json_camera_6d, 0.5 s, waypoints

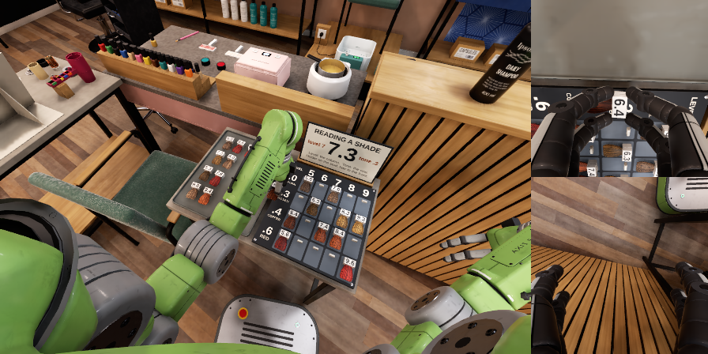R 554 210 600, 0 55 83, -98 -15 10, 126, tips 18 -74 147, 18 74 147, -18 74 147, -18 -74 147. L 38 26 735, 0 55 84, 41 -76 50, 13, tips 19 14 146, 18 -14 147, -18 -16 146, -18 15 146. Base. Head 10 56. Camera 691, 0 -55 -83
{"right": {"position": [0.554, 0.210, 0.600], "rotation": [-0.181, 0.818, -0.546, -0.984, -0.151, 0.099], "gripper": 0.126, "thumb": [0.018, -0.074, 0.147], "index": [0.018, 0.074, 0.147], "middle": [-0.018, 0.074, 0.147], "ring": [-0.018, -0.074, 0.147]}, "left": {"position": [0.038, 0.026, 0.735], "rotation": [-0.911, -0.345, 0.227, 0.412, -0.764, 0.497], "gripper": 0.013, "thumb": [0.019, 0.014, 0.146], "index": [0.018, -0.014, 0.147], "middle": [-0.018, -0.016, 0.146], "ring": [-0.018, 0.015, 0.146]}, "base": [0.000, 0.000, 0.000], "head": [0.181, 0.982]}

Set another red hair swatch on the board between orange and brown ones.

{"right": {"position": [0.554, 0.209, 0.599], "rotation": [-0.181, 0.819, -0.545, -0.984, -0.151, 0.100], "gripper": 0.126, "thumb": [0.018, -0.074, 0.147], "index": [0.018, 0.074, 0.147], "middle": [-0.018, 0.074, 0.147], "ring": [-0.018, -0.074, 0.147]}, "left": {"position": [0.117, 0.097, 0.692], "rotation": [-0.918, -0.328, 0.223, 0.397, -0.764, 0.509], "gripper": 0.000, "thumb": [0.019, 0.012, 0.146], "index": [0.018, -0.012, 0.145], "middle": [-0.018, -0.014, 0.145], "ring": [-0.018, 0.013, 0.146]}, "base": [0.000, 0.000, 0.000], "head": [0.180, 0.982]}
